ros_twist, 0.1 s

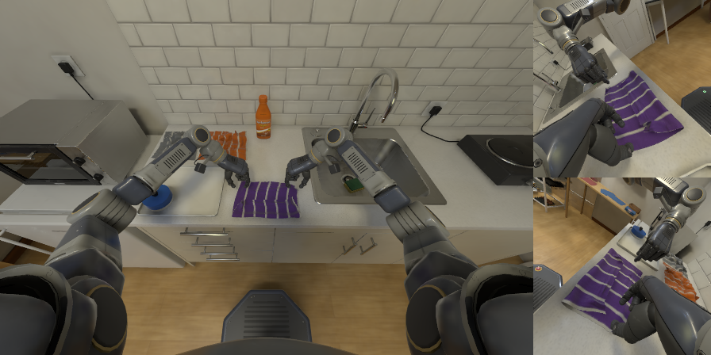R 516 -112 976, -11 0 -99, 1 100 0, 18, tips 15 24 124, 15 70 125, 7 44 74, -10 40 66, -22 39 60. L 518 106 975, -11 0 -99, 1 100 0, 18, tips 15 -24 124, 15 -70 125, 6 -43 74, -10 -40 66, -21 -39 59. Base. Head 0 52. Camera 110 0 1541, 62 0 -78, 0 -100 0

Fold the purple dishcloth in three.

right_twist: {linear: {x: 0.042, y: -0.001, z: -0.032}, angular: {x: -0.09, y: 0.16, z: -0.24}}
right_gripper: {position: 0.007}
right_thumb: {thumb_x: 0.000, thumb_y: -0.063, thumb_z: 0.018}
right_index: {index_x: -0.010, index_y: 0.072, index_z: 0.018}
right_middle: {middle_x: -0.010, middle_y: 0.000, middle_z: 0.020}
right_ring: {ring_x: -0.010, ring_y: 0.000, ring_z: 0.020}
right_little: {little_x: 0.000, little_y: 0.000, little_z: 0.010}
left_twist: {linear: {x: 0.049, y: -0.014, z: -0.033}, angular: {x: 0.00, y: 0.16, z: -0.06}}
left_gripper: {position: 0.009}
left_thumb: {thumb_x: -0.009, thumb_y: 0.074, thumb_z: 0.010}
left_index: {index_x: -0.020, index_y: -0.075, index_z: 0.010}
left_middle: {middle_x: 0.000, middle_y: -0.010, middle_z: 0.020}
left_ring: {ring_x: 0.000, ring_y: -0.010, ring_z: 0.020}
left_little: {little_x: 0.000, little_y: 0.000, little_z: 0.020}
cmd_vel: {linear: {x: 0.000, y: 0.000}, angular: {z: 0.00}}
head: {pan: 0.00, tilt: 0.00}
